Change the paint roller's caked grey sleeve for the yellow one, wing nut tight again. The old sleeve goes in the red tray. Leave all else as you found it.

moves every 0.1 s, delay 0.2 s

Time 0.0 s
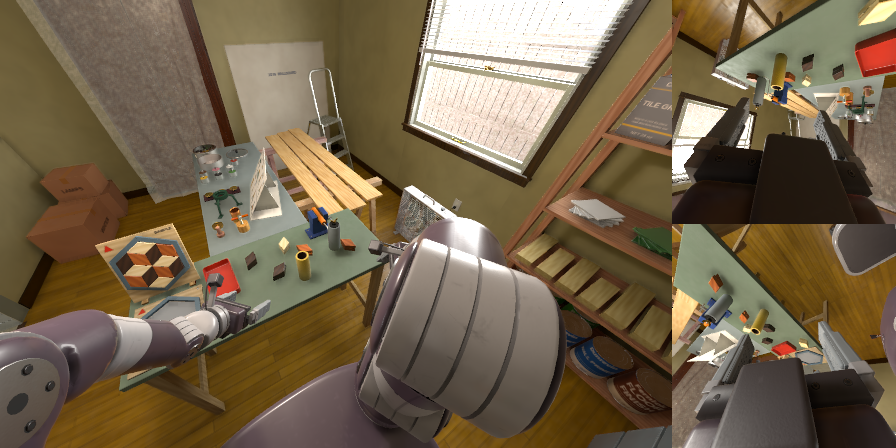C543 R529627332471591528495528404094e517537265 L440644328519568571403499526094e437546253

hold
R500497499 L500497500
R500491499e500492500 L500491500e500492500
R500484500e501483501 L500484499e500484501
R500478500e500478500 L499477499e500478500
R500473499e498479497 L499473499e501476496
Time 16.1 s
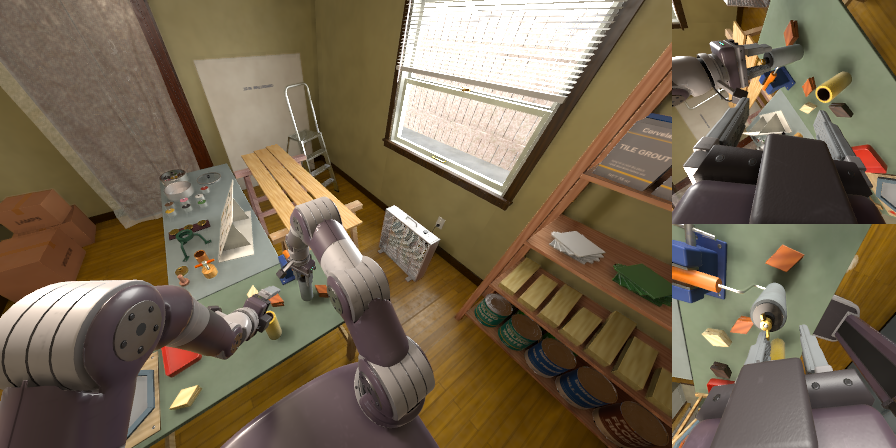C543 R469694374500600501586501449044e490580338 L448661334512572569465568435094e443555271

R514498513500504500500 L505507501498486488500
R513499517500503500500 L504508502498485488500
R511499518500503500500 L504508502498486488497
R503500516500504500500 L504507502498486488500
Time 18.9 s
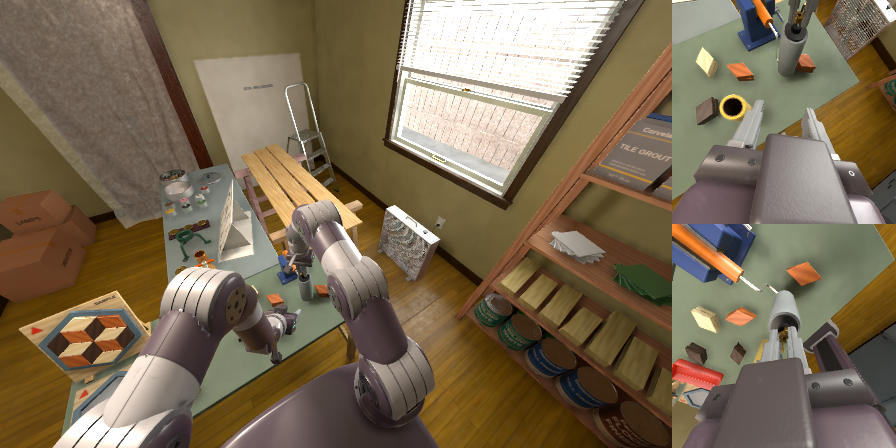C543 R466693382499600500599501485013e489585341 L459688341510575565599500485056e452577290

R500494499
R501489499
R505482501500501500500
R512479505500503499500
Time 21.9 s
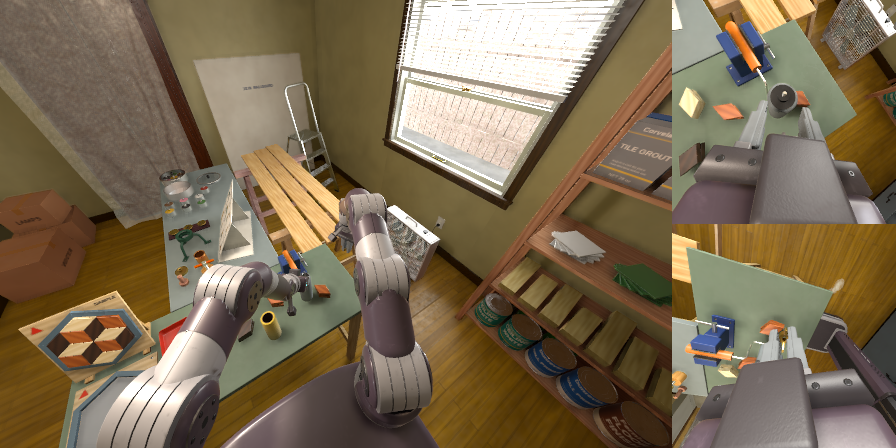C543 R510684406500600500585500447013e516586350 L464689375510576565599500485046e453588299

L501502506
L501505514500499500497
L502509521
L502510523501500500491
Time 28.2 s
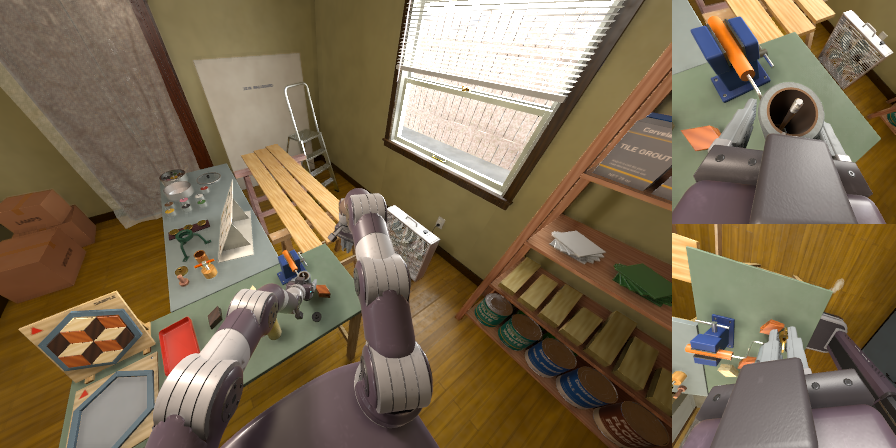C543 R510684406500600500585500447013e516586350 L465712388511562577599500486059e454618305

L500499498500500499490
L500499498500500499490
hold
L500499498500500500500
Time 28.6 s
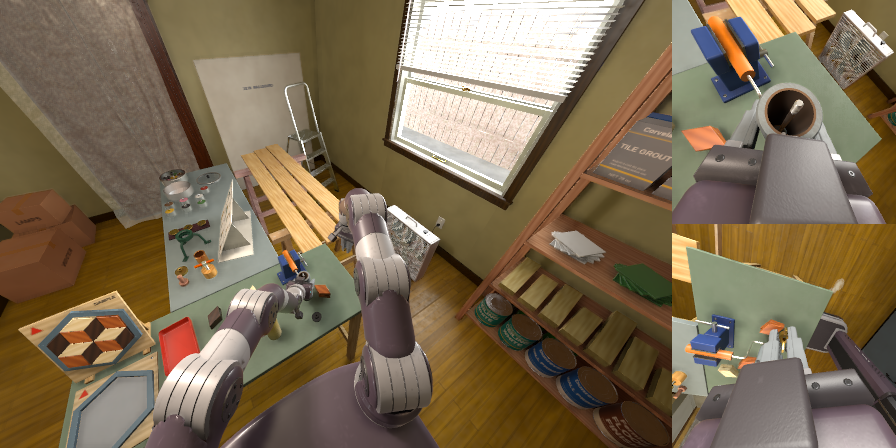C543 R510684406500600500585500447013e516586350 L465712388511562577599500486059e454618305

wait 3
L500495499
L500491499
L500486499
L500481499
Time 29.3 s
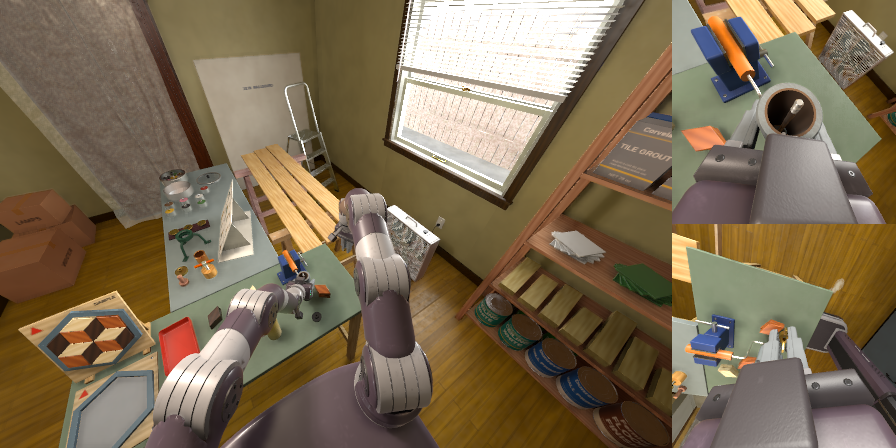C543 R510684406500600500585500447013e516586349 L465711388511562577599500486059e454617305

L500470498
L500458499
L500451499
L500449499
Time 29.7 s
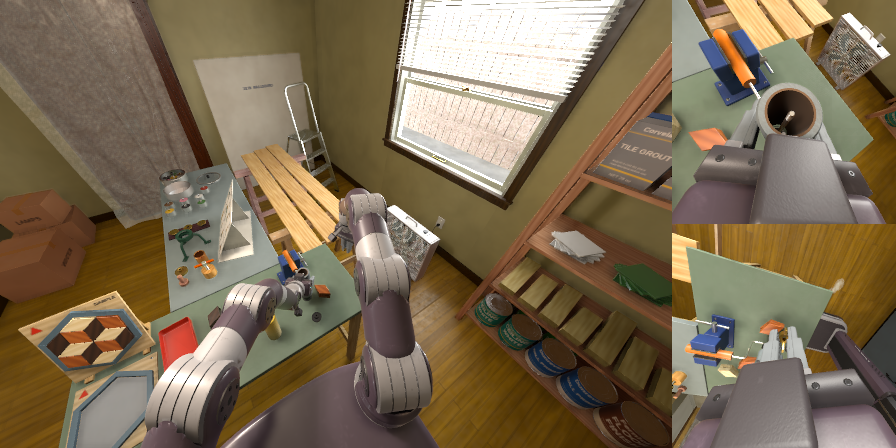C543 R510684406500600500585500447013e516586350 L465701388511562578599500486059e454606304

L500448500
L500448500
L500451499
L498456498
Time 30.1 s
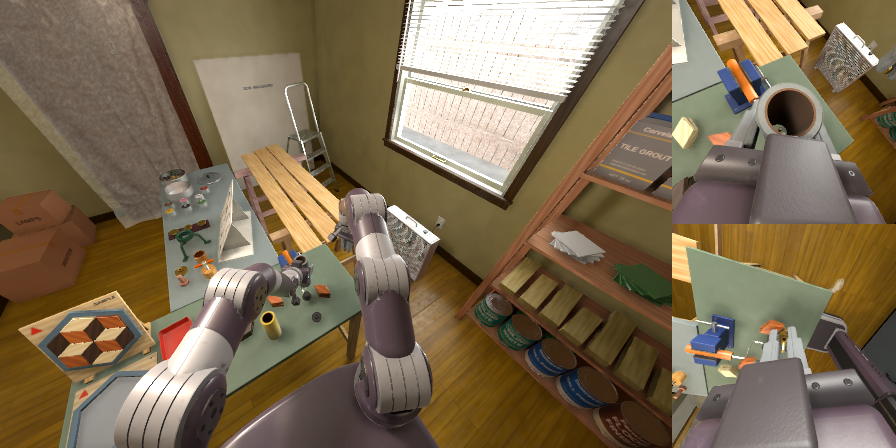C543 R510684406500600500585500447013e516586350 L465680388511562577599500486059e453588300

L490463495501502504500
L479472490501504509500
L464484483501507516500
L453495478501509521500
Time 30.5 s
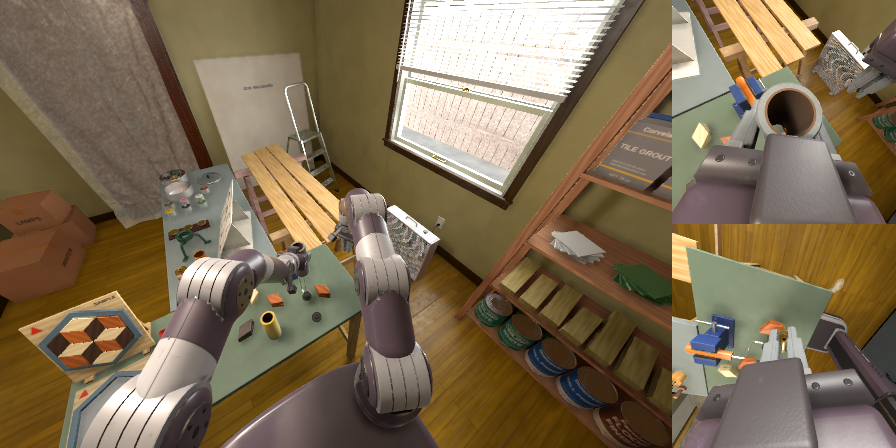C543 R510684406500600500585500447013e516586350 L462663387510562578599504484059e450576294

L449504475500512524500
L449510475498513526500
L449515475497514527500
L450517475496515527500
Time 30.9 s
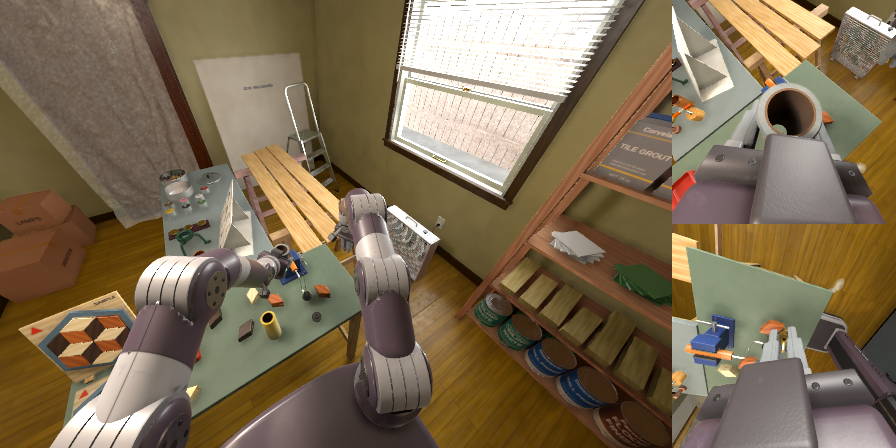C543 R510684406500600500585500447013e516586350 L441663377501564577586538467059e442571291

L450518474494515527500
L450517475493515526500
L450517474493515525500
L450517474492515525500
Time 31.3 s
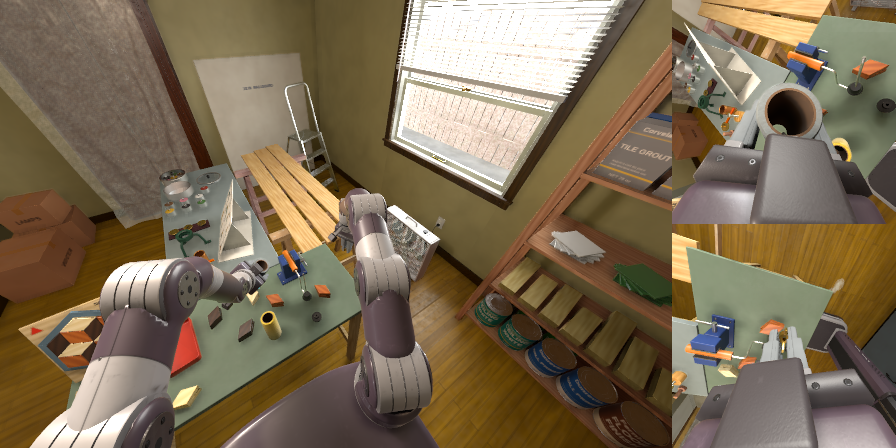C543 R510684406500600500585500447013e516586350 L420671367492568573556563447059e432572289

L450517474491515524500
L451516474491515523500
L451517474490516522500
L451517474489516522500
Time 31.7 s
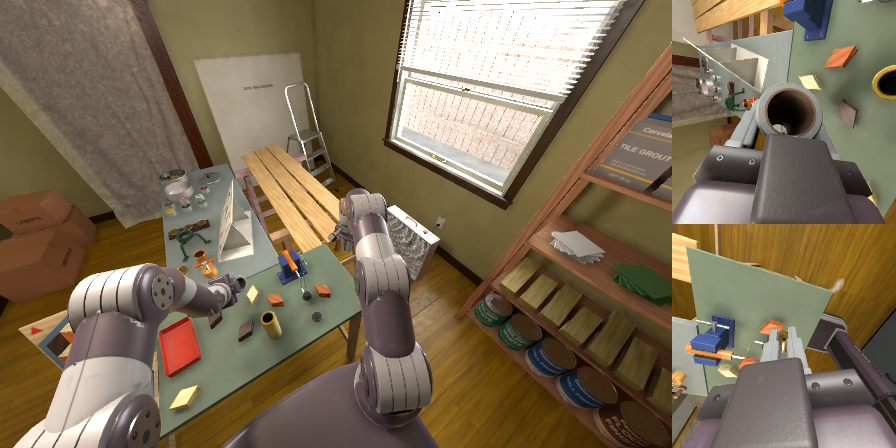C543 R510684406500600500585500447013e517586350 L402677358484572568523569432059e421575287

L450517474489516521500
L451517474489517520500
L452519474488517519500
L452520474487517519500
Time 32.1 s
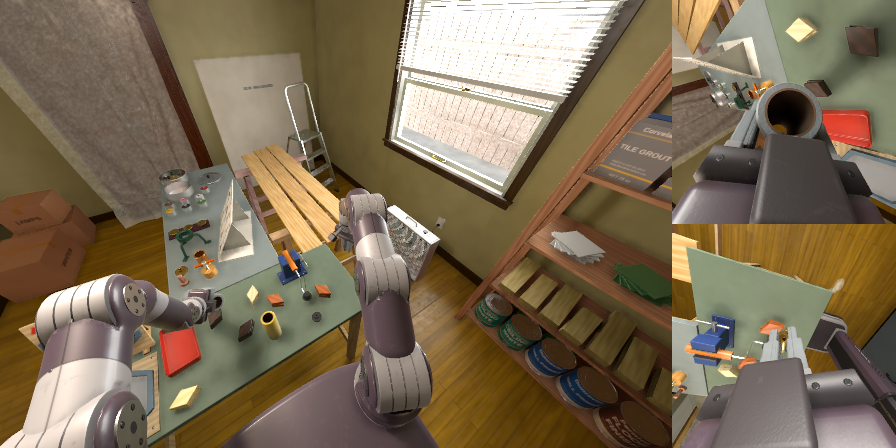C543 R510684406500600500585500447013e517586350 L379686346476576560480557420059e409580285

L454523476488518518500
L457528477489518516500
L462534479490517515500
L466540482491517514500
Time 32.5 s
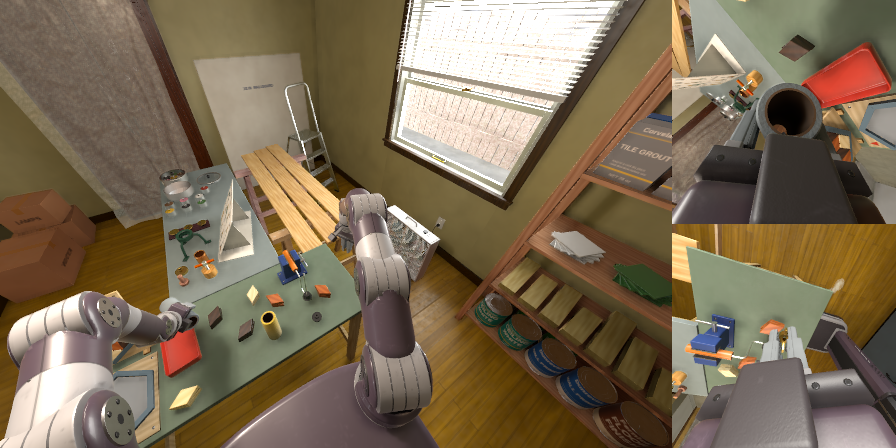C543 R510684406500600500585500447013e517586350 L362695338472579554450536421059e398590281

L472544485492516513500e477544498
L478545487494514512500
L483541489495512510500
L488531492497509507500
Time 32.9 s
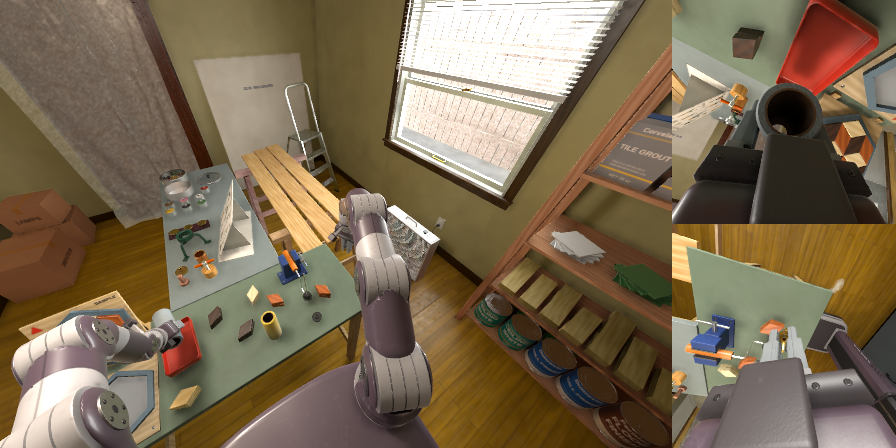C543 R511684406500600500585500447013e517586350 L347715330469580551426512434059e389607280

L493517495498505504500
hold
hold
hold
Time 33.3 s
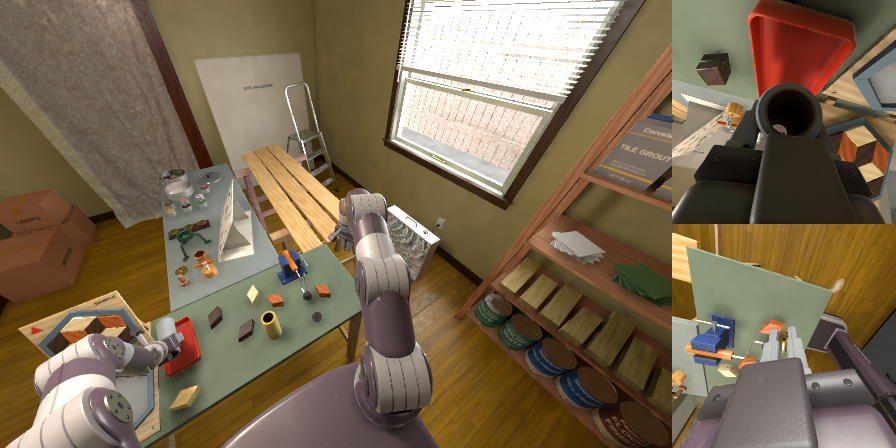C543 R511684406500600500585500447013e517586350 L344724329468580551419505441059e387616278

L501499499
hold
L499504501
L496514504
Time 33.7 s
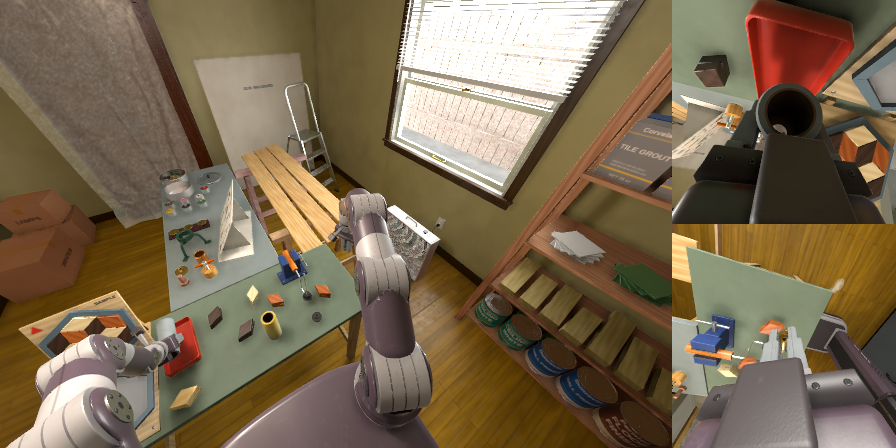C543 R510684406500600500585500447013e517586350 L344724329468580551420505441059e387616278

L495525506
L496531505
L498530503
L500524500
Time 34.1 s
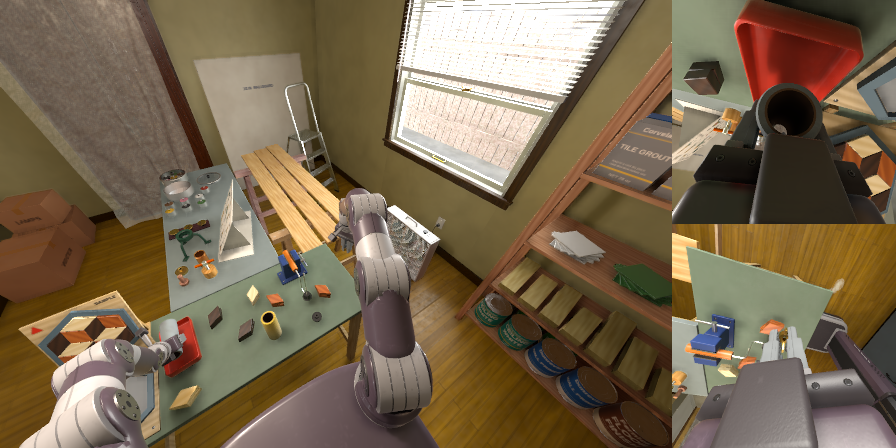C543 R510684406500600500585500447013e517586350 L342734331468580550419505441059e387627279

L501516499
L501510499
L501505499501500500510
L501501499501500500508
